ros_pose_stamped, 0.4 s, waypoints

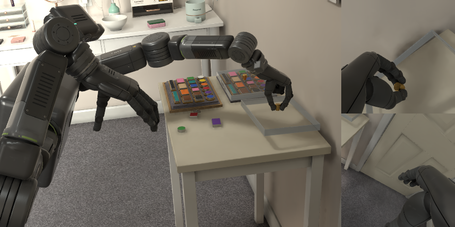R 369 -330 263, 0 0 -100, 100 0 0, 96, tips 15 -12 123, 21 106 124, 4 106 125, -13 107 122, -28 104 102. L 789 92 67, -1 0 -100, -100 -9 1, 10, tips 16 -35 125, 23 -58 125, 7 -62 126, -10 -40 61, -21 -40 55. Base. Camera 478 -1168 684, -1 90 -44, 100 -2 -8
right_pose: {position: {x: 0.3688, y: -0.3299, z: 0.2627}, orientation: {x: -0.707, y: -0.707, z: 0.000, w: 0.002}}
right_gripper: {position: 0.0960}
right_thumb: {thumb_x: 0.0149, thumb_y: -0.0120, thumb_z: 0.1231}
right_index: {index_x: 0.0211, index_y: 0.1056, index_z: 0.1242}
right_middle: {middle_x: 0.0039, middle_y: 0.1063, middle_z: 0.1253}
right_ring: {ring_x: -0.0125, ring_y: 0.1067, ring_z: 0.1216}
right_little: {little_x: -0.0282, little_y: 0.1043, little_z: 0.1022}
left_pose: {position: {x: 0.7890, y: 0.0916, z: 0.0675}, orientation: {x: 0.739, y: -0.673, z: -0.001, w: 0.003}}
left_gripper: {position: 0.0102}
left_thumb: {thumb_x: 0.0156, thumb_y: -0.0348, thumb_z: 0.1246}
left_index: {index_x: 0.0233, index_y: -0.0585, index_z: 0.1253}
left_middle: {middle_x: 0.0066, middle_y: -0.0615, middle_z: 0.1260}
left_ring: {ring_x: -0.0100, ring_y: -0.0404, ring_z: 0.0606}
left_little: {little_x: -0.0208, little_y: -0.0400, little_z: 0.0550}
base: {forward: 0.0000, left: 0.0000, turn_left: 0.000}

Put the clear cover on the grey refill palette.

right_pose: {position: {x: 0.3683, y: -0.3289, z: 0.2630}, orientation: {x: -0.707, y: -0.707, z: 0.000, w: 0.001}}
left_pose: {position: {x: 0.7328, y: 0.1563, z: 0.0891}, orientation: {x: 0.736, y: -0.677, z: 0.001, w: 0.000}}
left_gripper: {position: 0.0000}
left_thumb: {thumb_x: 0.0164, thumb_y: -0.0469, thumb_z: 0.1206}
left_index: {index_x: 0.0232, index_y: -0.0534, index_z: 0.1239}
left_middle: {middle_x: 0.0059, middle_y: -0.0533, middle_z: 0.1218}
left_ring: {ring_x: -0.0100, ring_y: -0.0414, ring_z: 0.0570}
left_little: {little_x: -0.0211, little_y: -0.0408, little_z: 0.0519}
base: {forward: -0.0001, left: 0.0002, turn_left: 0.000}
